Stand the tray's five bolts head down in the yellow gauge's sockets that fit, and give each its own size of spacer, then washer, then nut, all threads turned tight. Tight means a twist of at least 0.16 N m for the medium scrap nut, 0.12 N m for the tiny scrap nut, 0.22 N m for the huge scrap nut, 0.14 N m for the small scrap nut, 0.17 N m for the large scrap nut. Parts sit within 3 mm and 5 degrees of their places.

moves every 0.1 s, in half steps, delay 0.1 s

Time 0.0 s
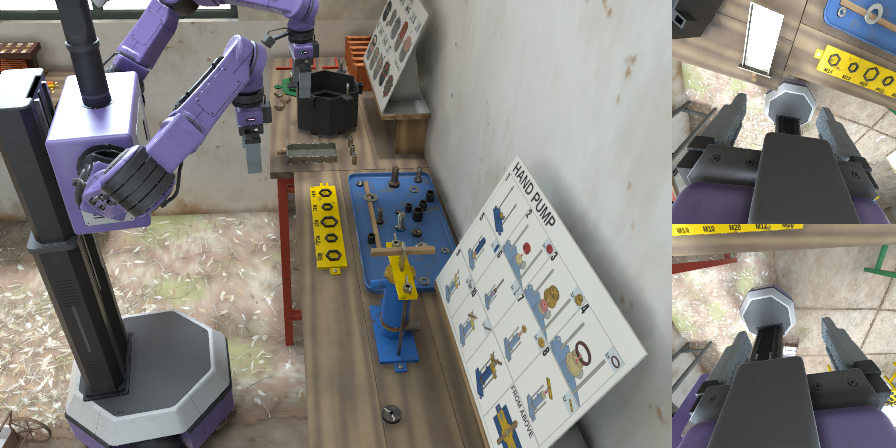C538 R459663515500600500522500402094e425628441 L482667612500600500522500402094e402614639

hold
R500496500 L500496500
R500488500e500488500 L500488500e500488500
R500474500e500472500 L500472500e500472500
R500458500e500456500 L500458500e500456500
R498444499e499446502 L500444500e498448499
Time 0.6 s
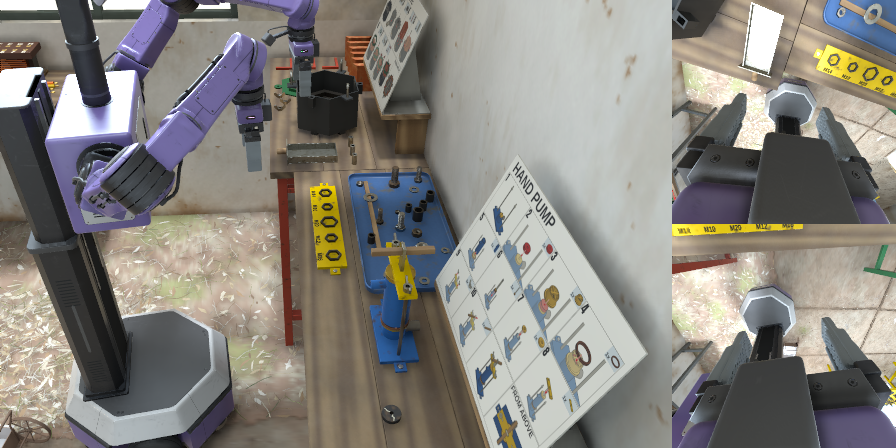C538 R459661515500600500522500402094e425626441 L482665612500600500522500402094e402612639

R497434500e497442503 L499436502e500444497
R500436500e499442502 L500436500e498444499
R500438500e499442502 L500438500e498444499
R500442500e500444500 L500442500e500444500
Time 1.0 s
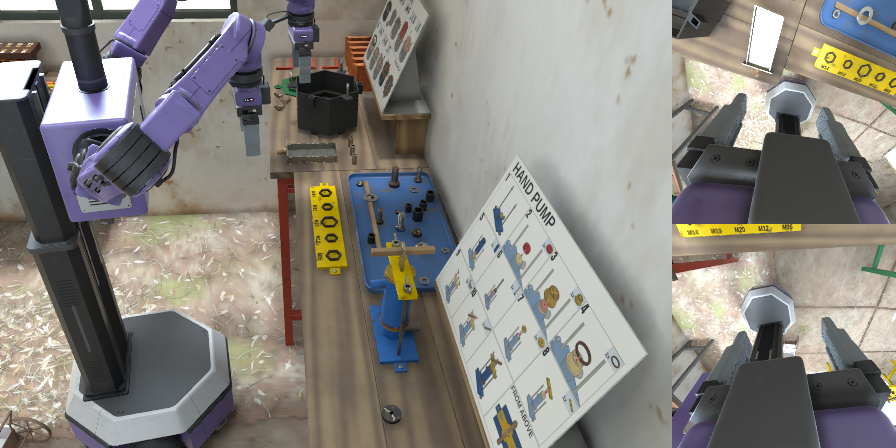C538 R459651515500600500522500402094e425617441 L482655613500600500522500402094e402604638

R500444500e500444500 L500444500e500444500
R500446500e500444500 L500444500e500444500
R500446500e500444500 L498446499e500444500
R500446500e500446500 L500446500e500444500
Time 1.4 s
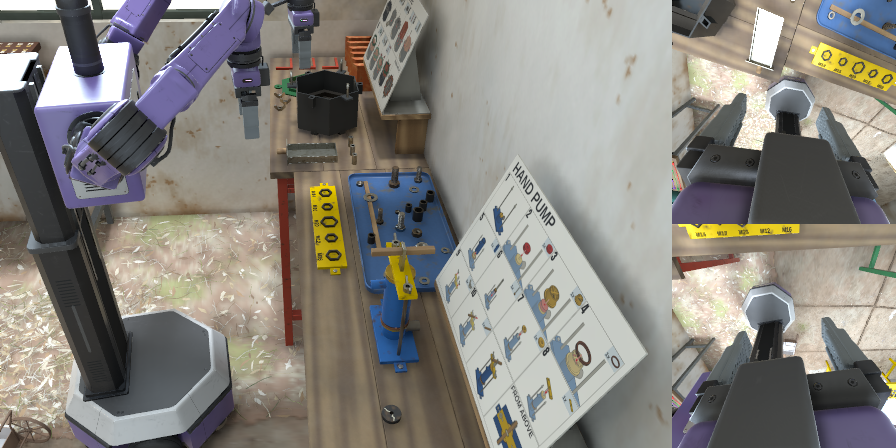C538 R459642515500600500522500402094e425607441 L482646613500600500522500402094e402594638

R500444500e500446500 L500446500e500444500
R500446500e500446500 L500446500e500446500
R500446500e500446500 L500446500e500446500
R500446500e500446500 L500446500e499446502
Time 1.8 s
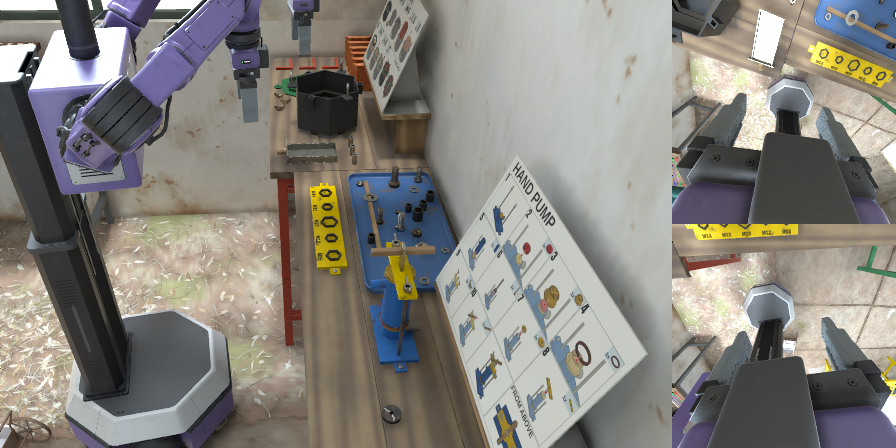C538 R459632515500600500522500402094e425598441 L482637612500600500522500402094e402585638

R499450502e501448498 L500450500e500446503
R499458502e503452497 L500458500e500448506
R500472500e503466497 L500472500e500462503
hold
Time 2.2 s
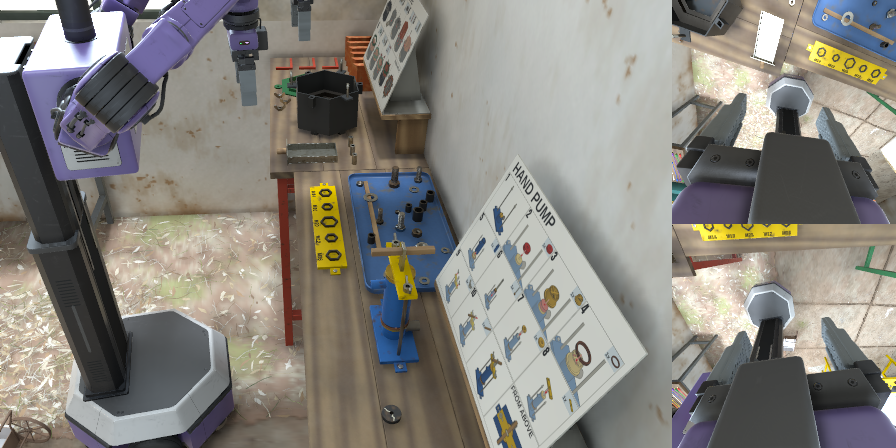C538 R459624515500600500522500402094e425589441 L482628612500600500522500402094e402576639

R500496500 L499496502
hold
hold
hold
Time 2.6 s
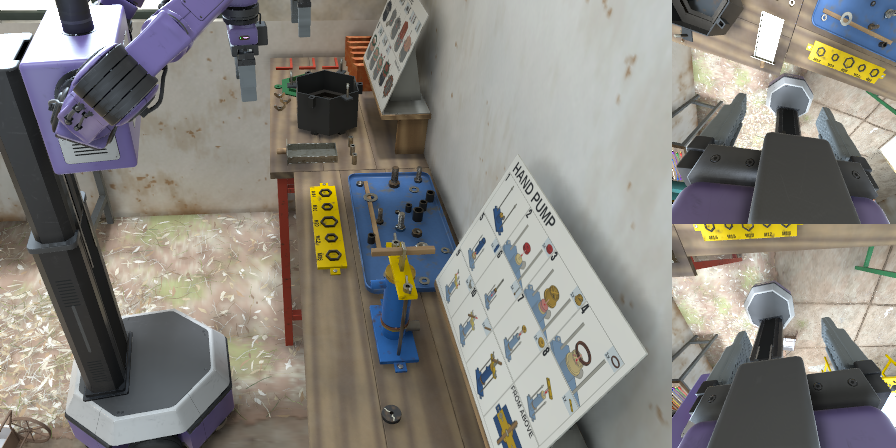C538 R459623515500600500522500402094e425587441 L482627613500600500522500402094e402573639

B506500497
B518500490
B531500482
B543499476
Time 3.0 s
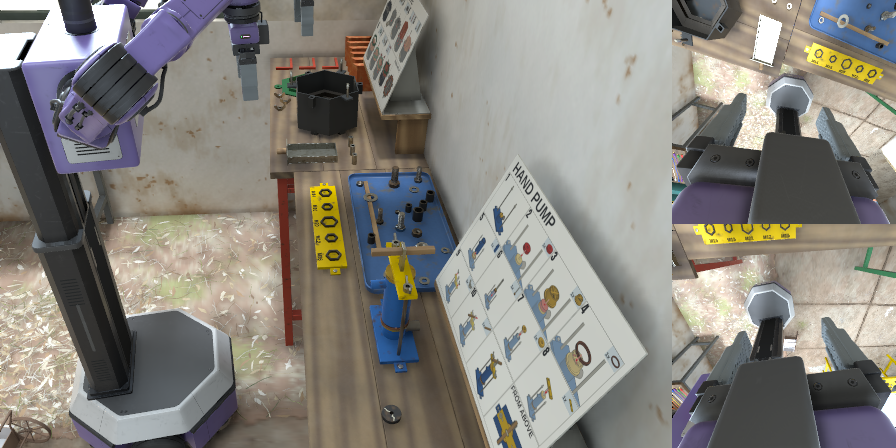C538 R461622514501600500521500402094e427587441 L485626611501600500520500402094e406573639

R514506499 L514506499 B553499470
L510504498 B560498467
B564498465
B564498465
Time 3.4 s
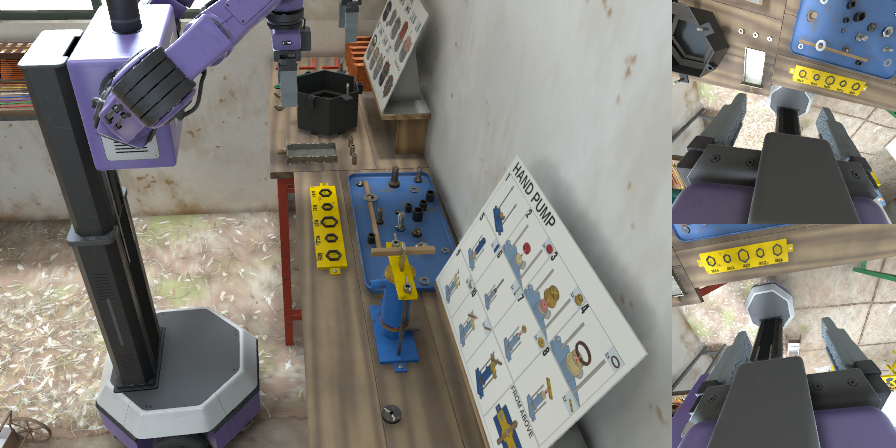C538 R480623510500600500513500401094e439587439 L511627605500600500513500401094e434573639

B561498467
B555498469
B546499475
B534499482
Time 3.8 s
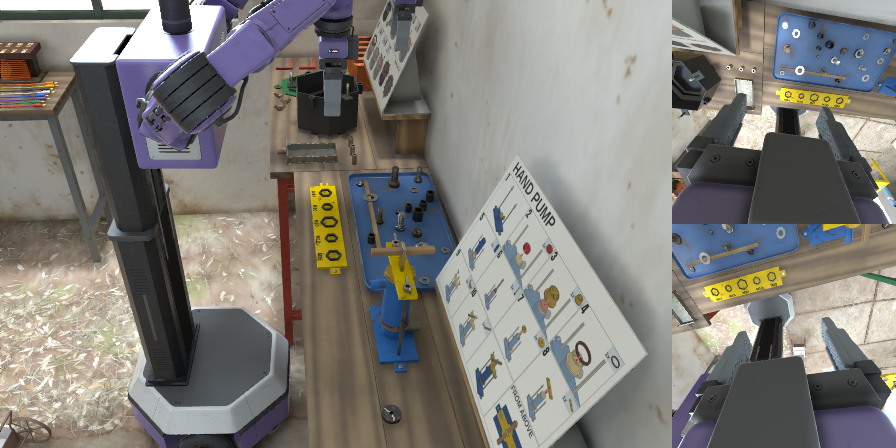C538 R503623501500600500502500400094e453587436 L545627593500600500502500400094e468573635

R492496501 B521499489
hold
hold
R492496504
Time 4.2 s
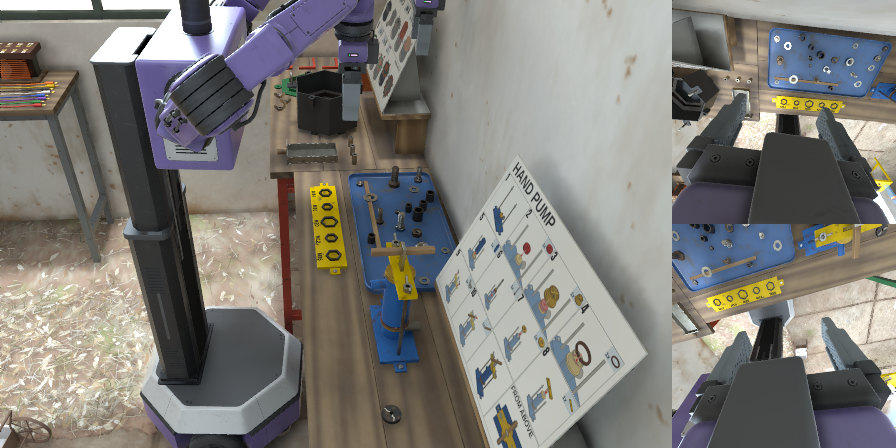C538 R509623499500600500499500400094e459587434 L553627589500600500499500400094e481573632

hold
hold
hold
hold
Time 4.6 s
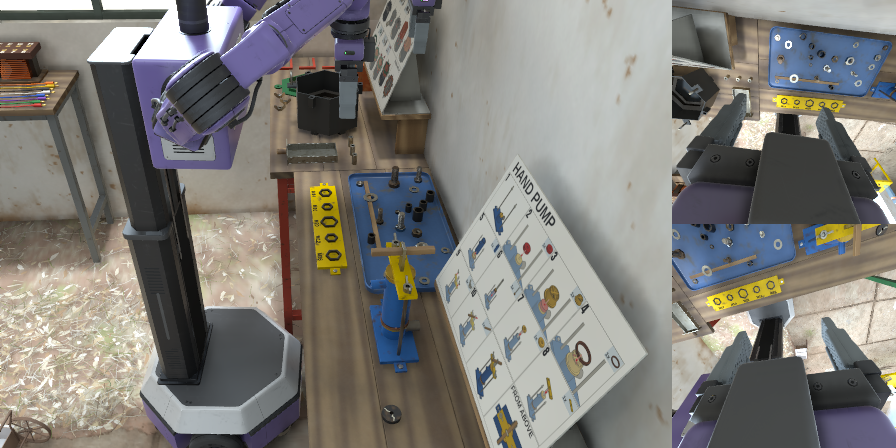C538 R509622499500600500500500400094e459587435 L552627589500600500499500400094e481573633

hold
R505516504500498500460 B500500500
R516540506500496500460
R533578510500492500460
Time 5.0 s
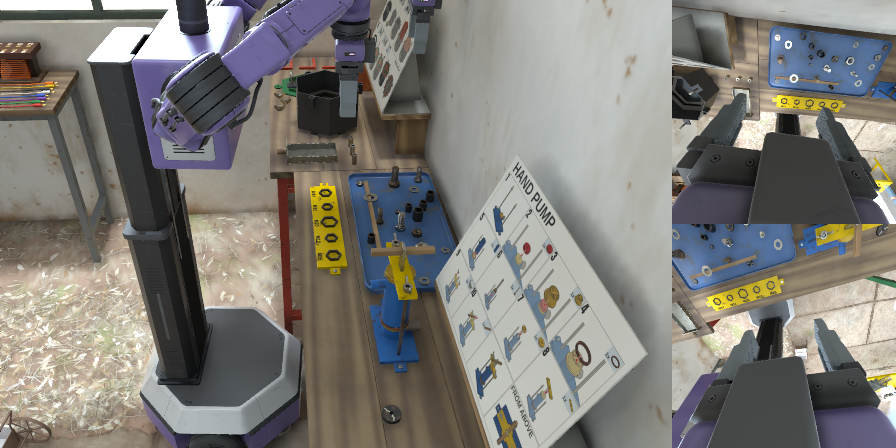C538 R509624499500600500500500400061e459587435 L552627589500600500499500400094e481573633

R546606513500488500470
R557630517500486500500e557548501
R560642519501484498500e563556506
R563650522501484498500e566558512
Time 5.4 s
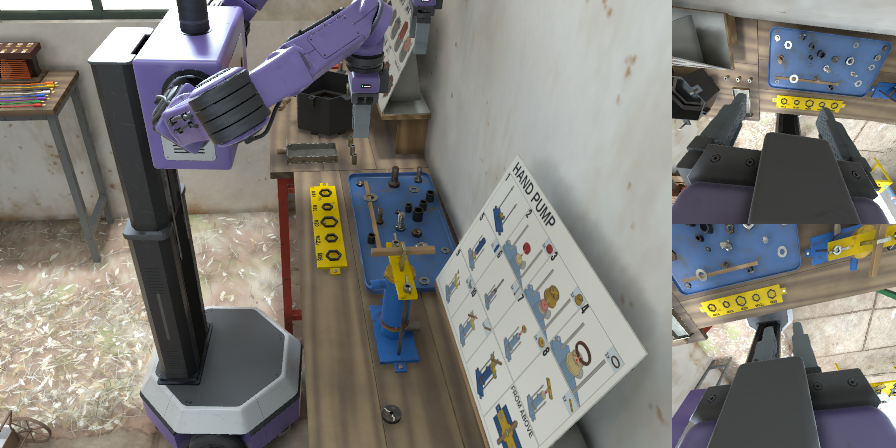C538 R517641502499600500506500400024e465592435 L552627589500600500499500400094e481573633

R564654520500484497500e565558516
R564654520500484497500e566560522
R564654520500482497500e565564526
R564654520501482498500
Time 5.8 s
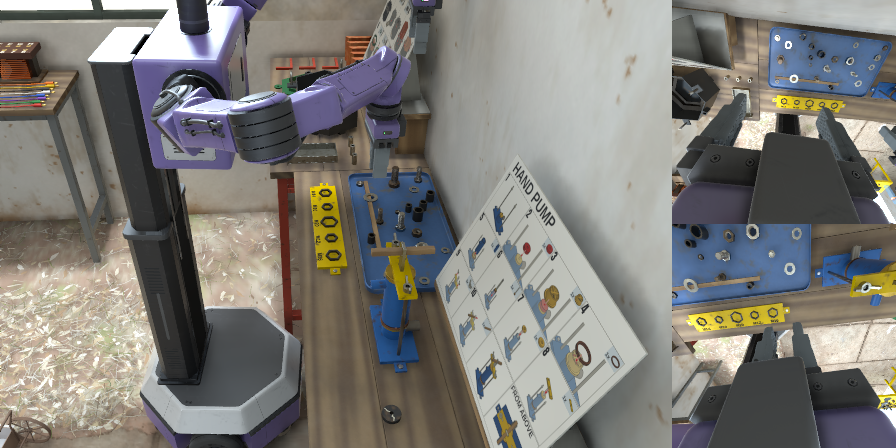C538 R527666505499600499515499401024e477601437 L552627589500600500499500400094e481573633

R563656522503482497500
R563656522503484497500e557572541
R561654521501484496500e556578548
R560648519500484497500e551578551
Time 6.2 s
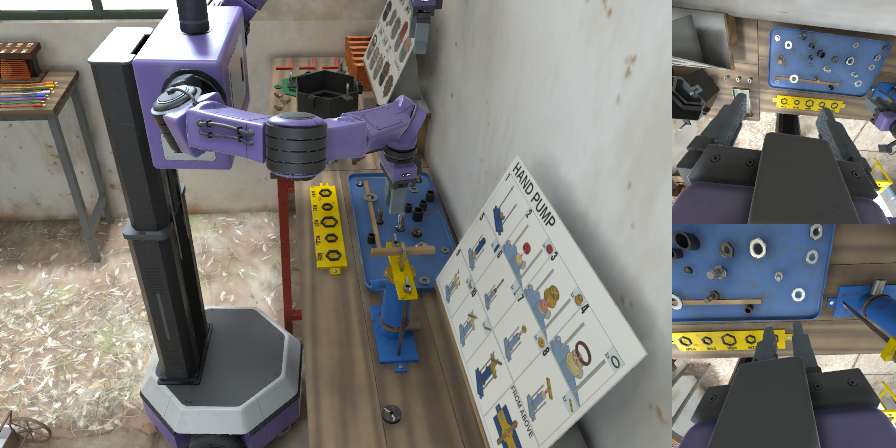C538 R538692508499600500525500403024e488612444 L552627589500600500499500400094e481573633

R554638517500486497500e542576549
R542614512500490497500
R531584510503492497500
R517548504
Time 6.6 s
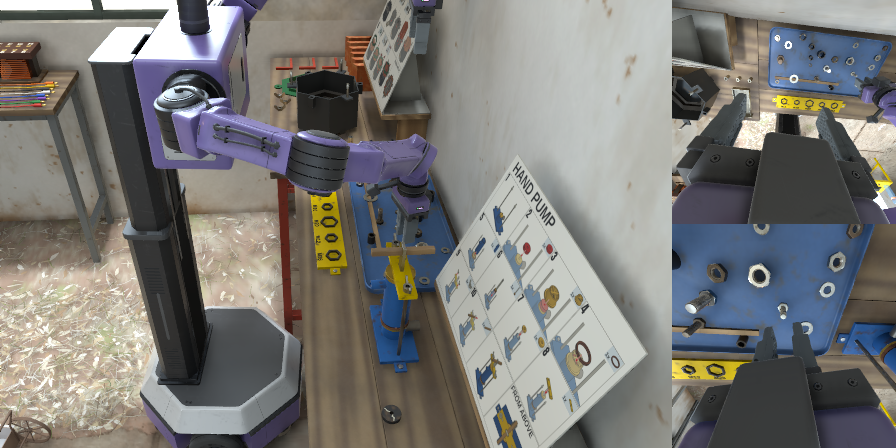C538 R546714511499600499532500405024e496624452 L553627589500600500499500400094e481573633

R509522502
hold
hold
hold
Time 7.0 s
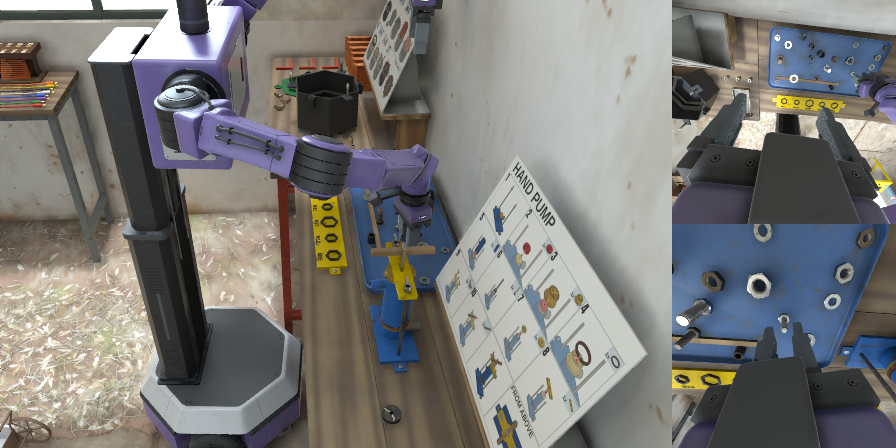C538 R548718511500600500534500406024e497628454 L552627589500600500499500400094e481573633

R500514500498500499500
R500528500
R500538500
R500538500
R499532502
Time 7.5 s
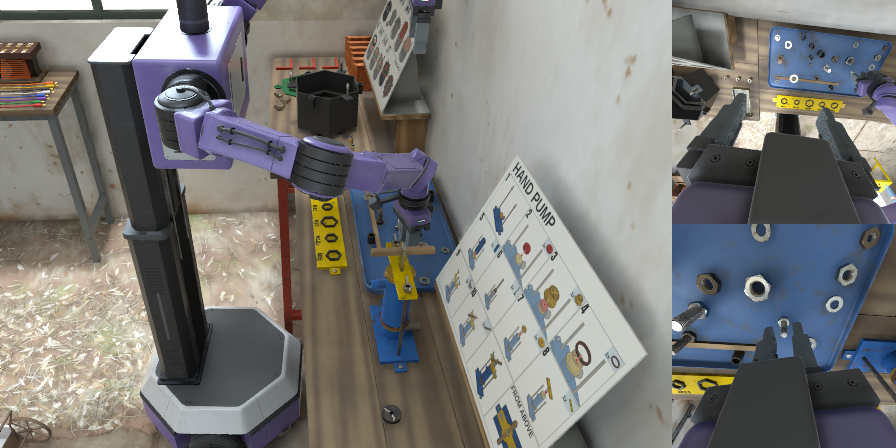C538 R548722511501600500534499406024e497629455 L552627589500600500499500400094e481573633

R500522500
R500512500
R500504500500500500476e500512500
Re500506500
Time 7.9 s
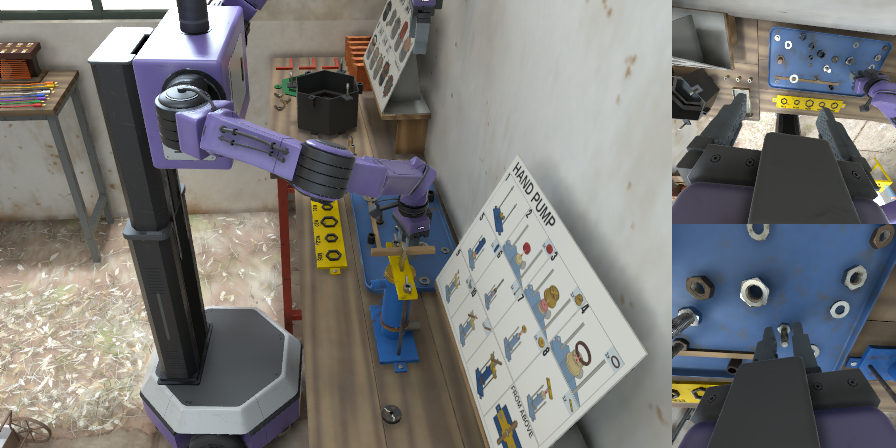C538 R548726511501600500534499406024e498631457 L552627589500600500499500400094e481573633

R500500500
hold
hold
hold
R492484506500502500500
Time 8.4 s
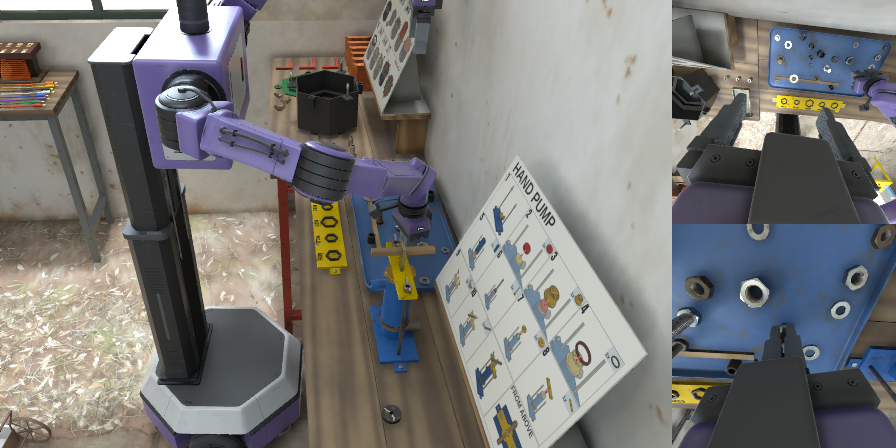C538 R548727511501600500534499406008e498632456 L552627589500600500499500400094e481573633

R484468515500504500500
R461456543500510500500e503470503
R436456569500516500500e508470512
R413464597500522500500e515474531
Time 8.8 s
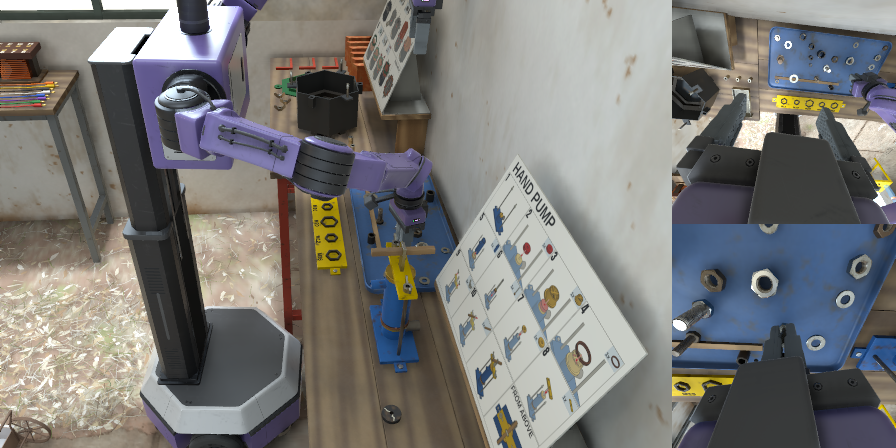C538 R544722515501600500530499405008e498629456 L553627589500600500499500400094e481573633

R400474612500524500500e521472547
R391484620499526502500e527478565
R389492621499526502500e528480576
R387498621500526500500e527488589
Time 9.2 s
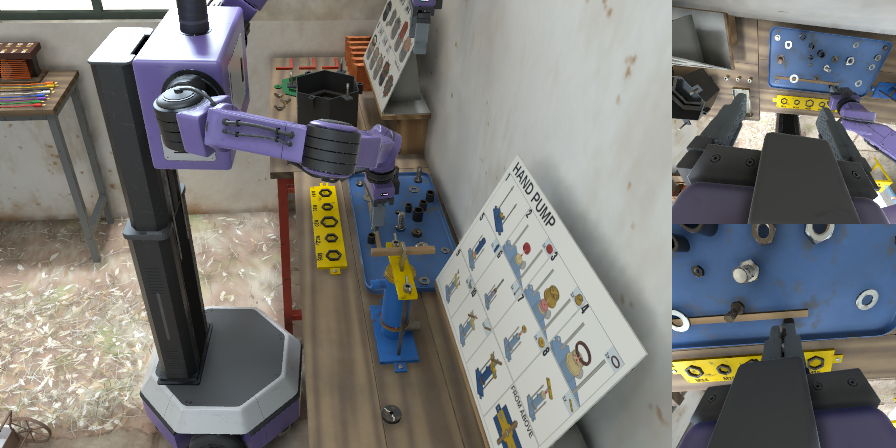C538 R528718534501600499517499401008e501624463 L552627589500600500499500400094e481574633

R388504620502526501500e524492599
R392508615502526501500e520500601
R402514606502524501500e513506605
R422518583500520500500e507512587
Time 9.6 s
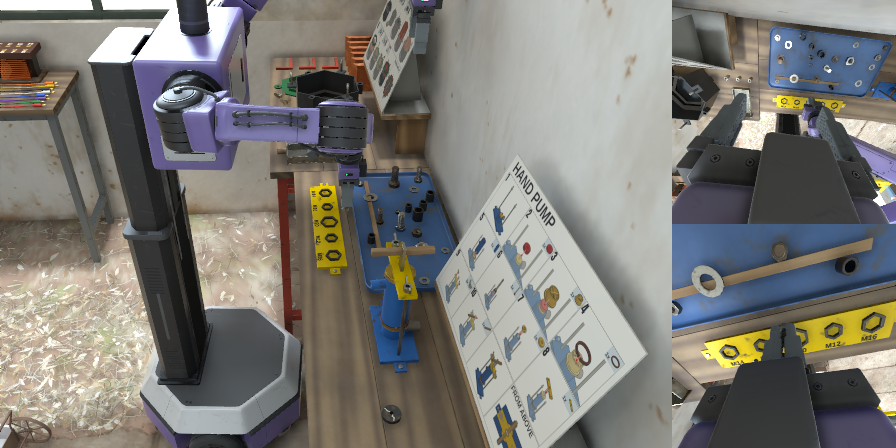C538 R510718553500600498502498400008e505623479 L552627589500600500499500400094e481574633

R444522560500514500500
R470516532
R486508514
hold
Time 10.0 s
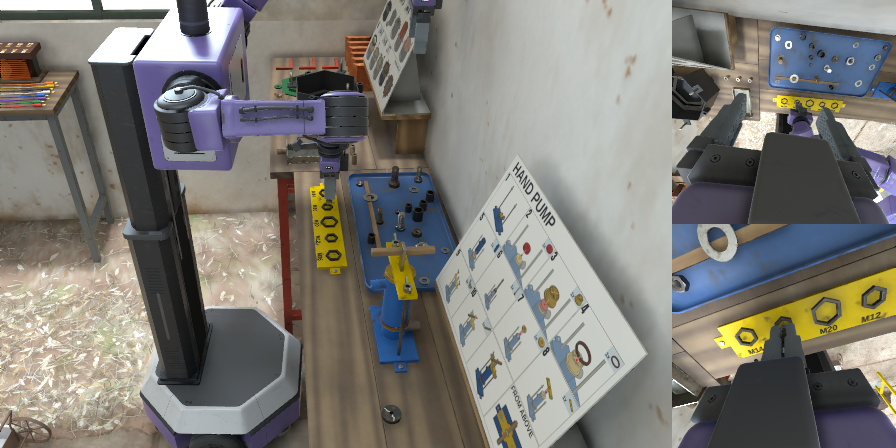C538 R502721563500600498494498400008e507625491 L552627589500600500499500400094e481574633

hold
R500500500
hold
R500504500503502500504
R498510499503504500500
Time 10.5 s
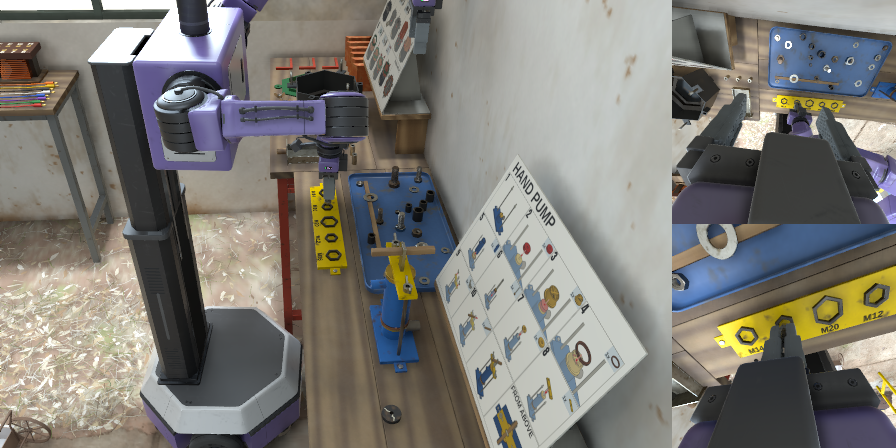C538 R501721564500600498494499400008e507625492 L552627589500600500499500400094e481574633

R498516499503506500500
R498518499502504501500
R500518500
R500516500
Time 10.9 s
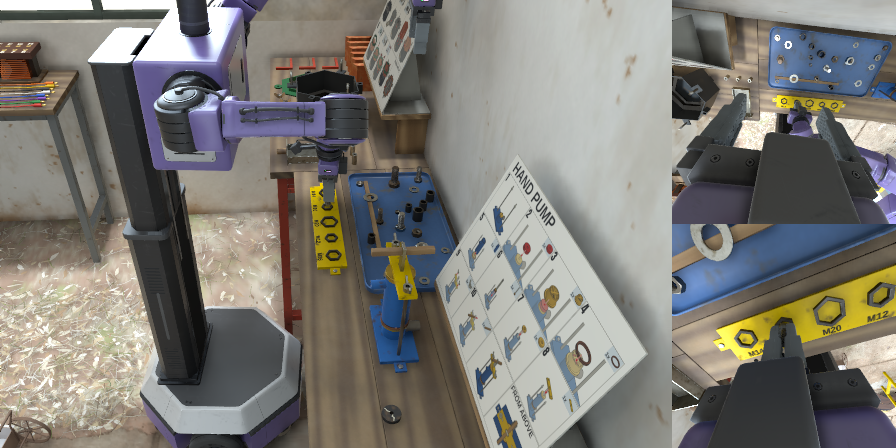C538 R501724563500600500491500400008e507626491 L552627589500600500499500400094e481574633

R500512500
hold
hold
R500502500500500500518
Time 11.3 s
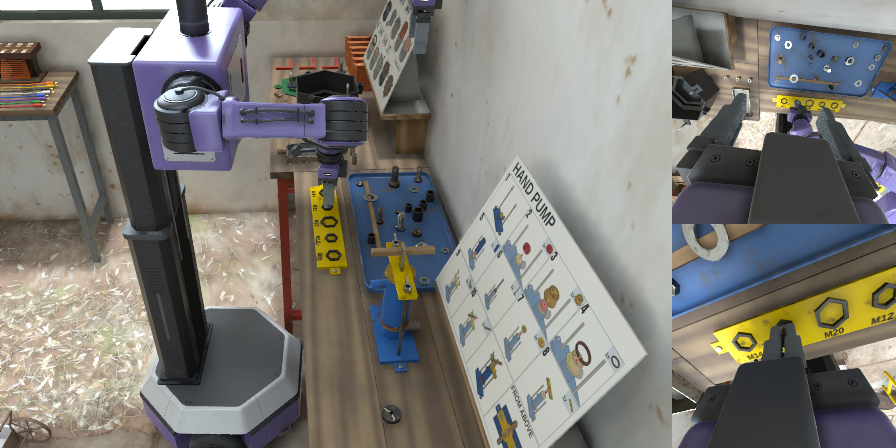C538 R501726563500600500491500400008e507627492 L552627589500600500499500400094e481574633

hold
hold
hold
R500496500
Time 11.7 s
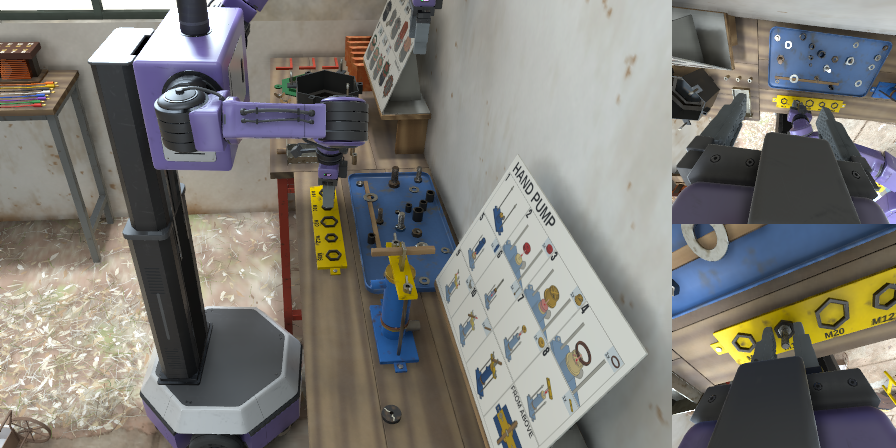C538 R501726563500600500491500400026e507627492 L552627589500600500499500400094e481574633

R500478500e501490493
R505454497500498500500e500476484 Le502496501
R529426488500490500500e499458467
R560412475500478500500e497456448
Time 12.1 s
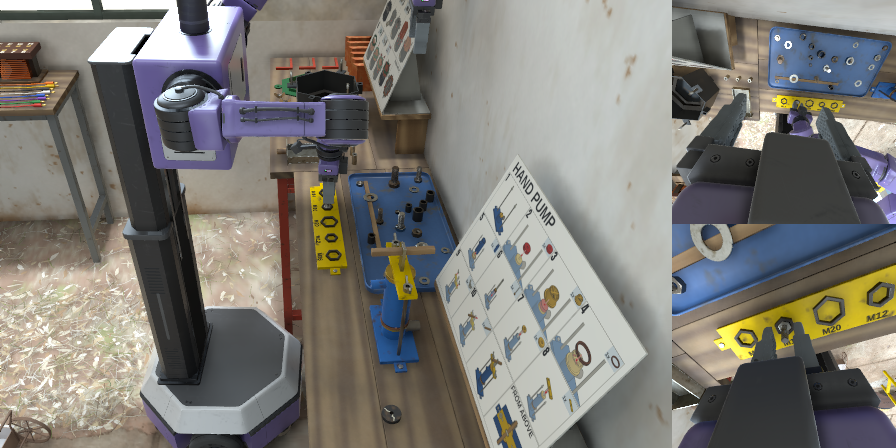C538 R501722563500600500492500400026e507626491 L552627589500600500499500400094e481573633

R602424460500464500500e495474438
R631450448500454500500e495500438
R646488443500448500500e496526452
R637518443500450500500e497542463
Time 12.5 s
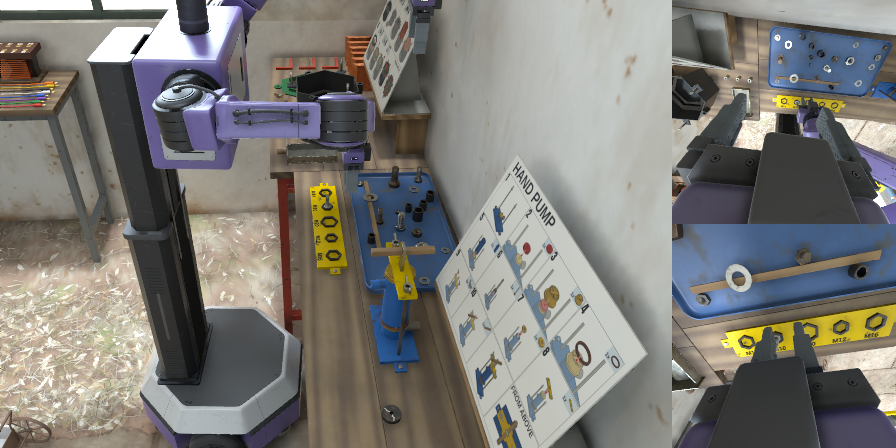C538 R518710557500600500512500401026e506621482 L552627589500600500499500400094e481573633

R604540457498462499500e497548482
R566550472498476499500
R532538487
R512522495
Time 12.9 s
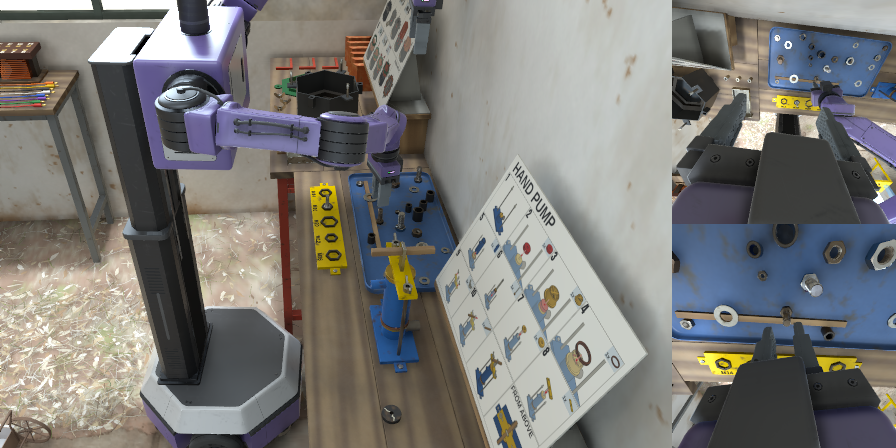C538 R534716550499600500533500405026e505628477 L553627589500600500499500400094e481574633

hold
hold
hold
R499516502501500498500
R499530502
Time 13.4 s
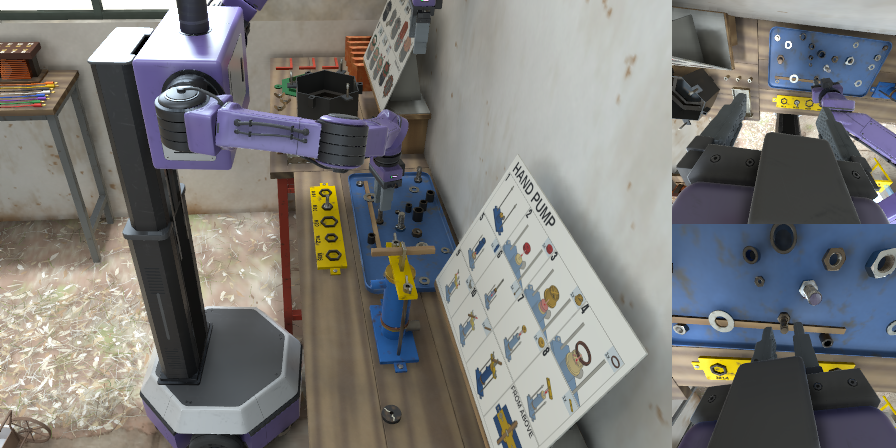C538 R535718549500600500533500406026e505630478 L552627589500600500499500400094e481574633

R497542500
R500540500
R500534500
R500524500
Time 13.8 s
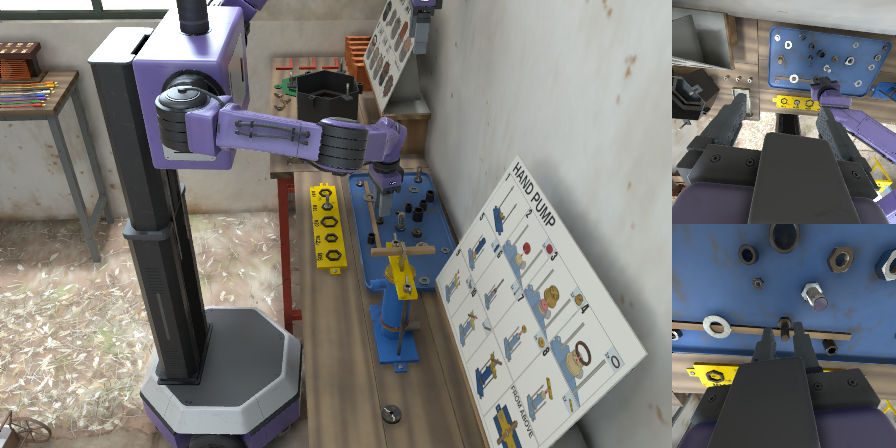C538 R535723549500600500533500406026e505633479 L552627589500600500499500400094e481574633

hold
R498506499500500500474
hold
hold
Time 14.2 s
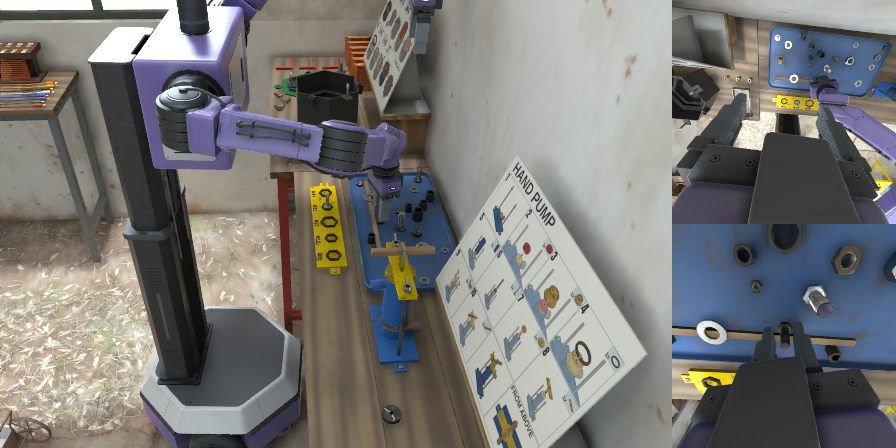C538 R535726549500600500533500406024e505634480 L552627589500600500499500400094e481574633

R500500500
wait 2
R498484499500498500500e499498492
R491466495500496500500
R466454479500486500500
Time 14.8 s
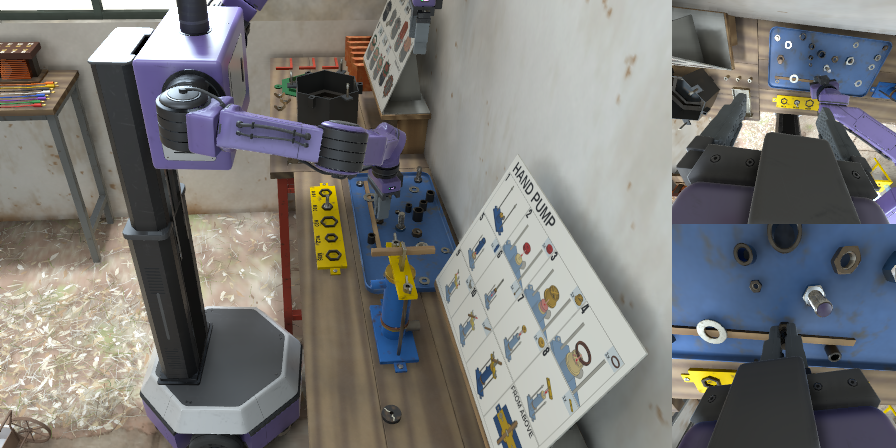C538 R535725549500600500534500406010e505634480 L553627589500600500499500400094e481574633

R433456462500476500500
R403468441500464500500e480468415
R384482430500456500500e474480413
R379496429500454500500e470488414
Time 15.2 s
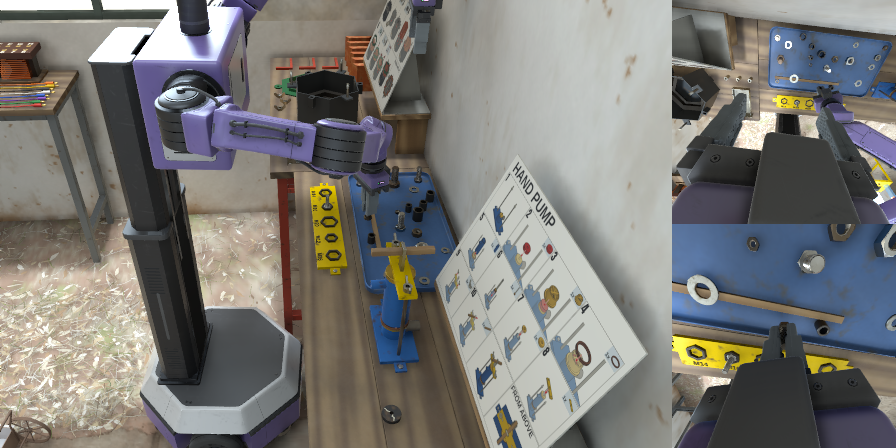C538 R524719543501600501547500412010e504629471 L552627589500600500499500400094e481574633

R387506433499458502500e470496424
R409514449499466502500
R435520463499476502500
R461516480
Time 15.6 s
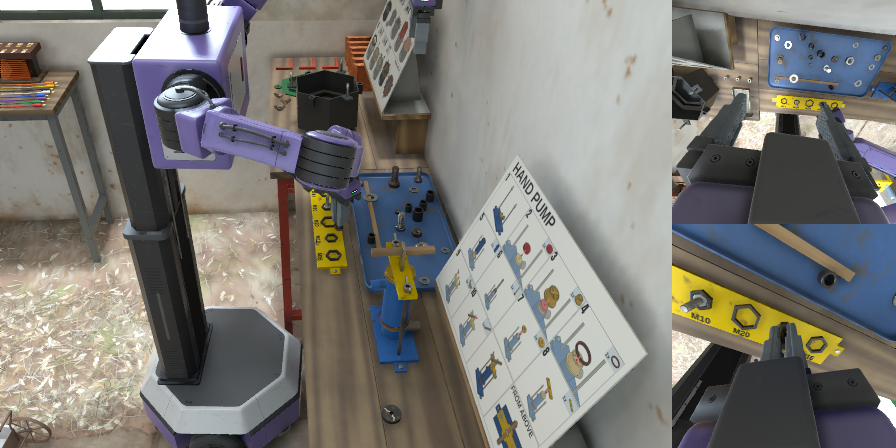C538 R506719533501600501566500425010e499627458 L552627589500600500499500400094e481573633

hold
R494502498500498500500
hold
hold
R500506500499500502504
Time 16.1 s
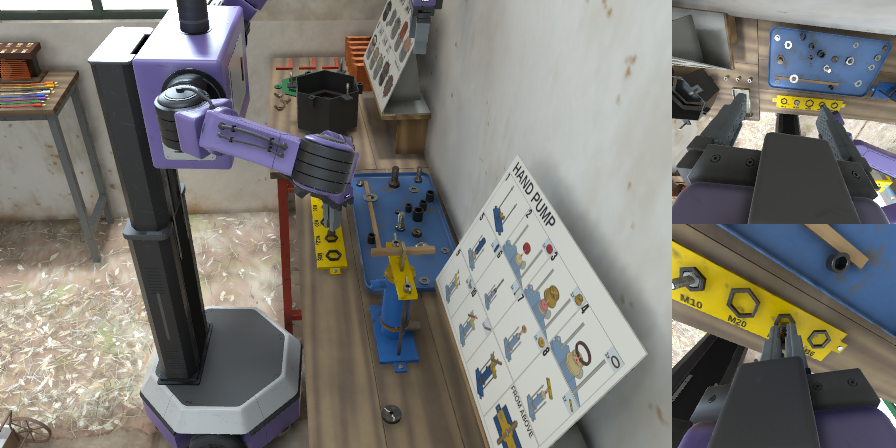C538 R503721531501600501569500428010e498628456 L552627589500600500499500400094e481573633

R501512498
R501518498
R500520500
R500518500
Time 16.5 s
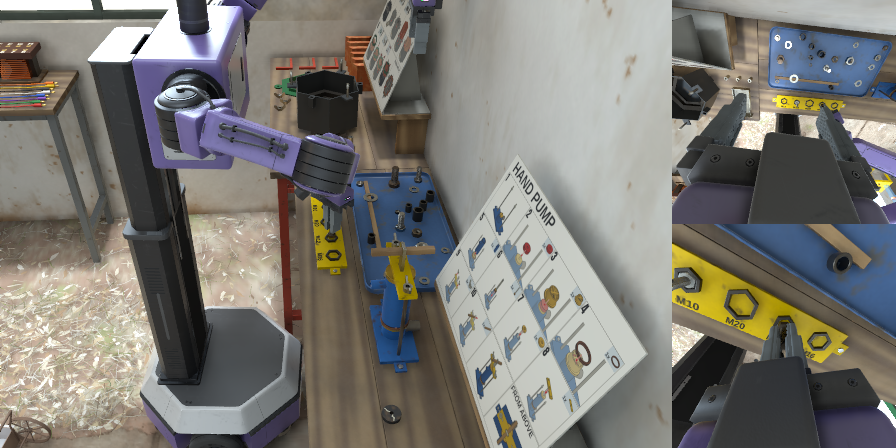C538 R503723531500600500569500428010e498629456 L552627589500600500499500400094e481573633

R499514502
R500508500
R500504500
hold
